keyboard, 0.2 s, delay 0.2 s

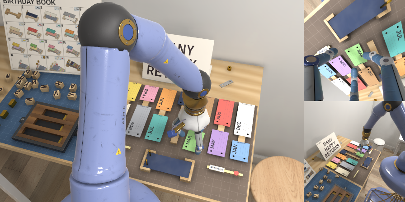R 71 823 504, 0 100 1, -20 -1 98, 63, tips 0 -54 146, 27 17 147, -28 16 147. Base. Camera 896, -6 78 62, 100 7 0

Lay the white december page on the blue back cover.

> d30 f1 w16 q14
